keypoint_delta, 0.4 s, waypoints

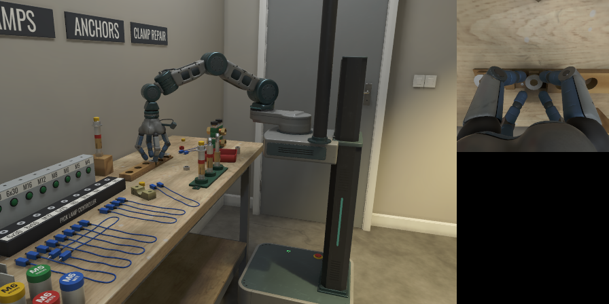R -308 409 1470, 0 100 0, -89 0 -46, 42, tips 0 -31 158, 31 0 158, 0 31 158, -30 0 157. Base. Camera 452, 0 26 97, 100 -1 0

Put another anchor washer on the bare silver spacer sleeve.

R501517500504499503496499499t500500500i500500500m500501500r498500501 B500500500
